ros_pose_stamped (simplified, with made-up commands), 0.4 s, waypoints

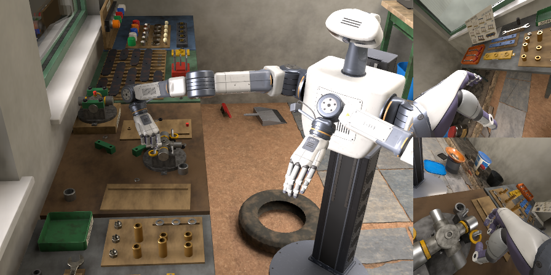R 426 -594 105, -2 0 -100, 28 96 -1, 27, tips 16 17 107, 16 76 107, 6 43 74, -10 40 66, -21 39 60. L 476 74 302, 0 0 -100, -100 0 0, 96, tips 15 12 123, 21 -106 124, 4 -106 125, -13 -107 122, -28 -104 102. Base. Camera 1435 559 1085, -64 -56 -52, -66 75 1
right_pose: {position: {x: 0.4263, y: -0.5935, z: 0.1052}, orientation: {x: -0.140, y: -0.990, z: 0.003, w: 0.011}}
right_gripper: {position: 0.0272}
right_thumb: {thumb_x: 0.0163, thumb_y: 0.0173, thumb_z: 0.1068}
right_index: {index_x: 0.0163, index_y: 0.0757, index_z: 0.1074}
right_middle: {middle_x: 0.0061, middle_y: 0.0433, middle_z: 0.0740}
right_ring: {ring_x: -0.0097, ring_y: 0.0398, ring_z: 0.0657}
right_little: {little_x: -0.0214, little_y: 0.0393, little_z: 0.0598}
left_pose: {position: {x: 0.4758, y: 0.0736, z: 0.3019}, orientation: {x: 0.707, y: -0.707, z: 0.000, w: 0.001}}
left_gripper: {position: 0.0960}
left_thumb: {thumb_x: 0.0151, thumb_y: 0.0120, thumb_z: 0.1231}
left_index: {index_x: 0.0211, index_y: -0.1057, index_z: 0.1242}
left_middle: {middle_x: 0.0040, middle_y: -0.1062, middle_z: 0.1253}
left_ring: {ring_x: -0.0125, ring_y: -0.1069, ring_z: 0.1216}
left_little: {little_x: -0.0281, little_y: -0.1044, little_z: 0.1022}
base: {forward: 0.0000, left: 0.0000, turn_left: 0.000}

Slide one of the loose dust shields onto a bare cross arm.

right_pose: {position: {x: 0.4233, y: -0.5927, z: 0.1140}, orientation: {x: -0.140, y: -0.990, z: 0.003, w: 0.012}}
right_gripper: {position: 0.0276}
right_thumb: {thumb_x: 0.0161, thumb_y: 0.0171, thumb_z: 0.1068}
right_index: {index_x: 0.0159, index_y: 0.0754, index_z: 0.1074}
right_middle: {middle_x: 0.0062, middle_y: 0.0433, middle_z: 0.0741}
right_ring: {ring_x: -0.0097, ring_y: 0.0399, ring_z: 0.0656}
right_little: {little_x: -0.0212, little_y: 0.0393, little_z: 0.0598}
left_pose: {position: {x: 0.4758, y: 0.0733, z: 0.3020}, orientation: {x: 0.707, y: -0.707, z: 0.000, w: 0.001}}
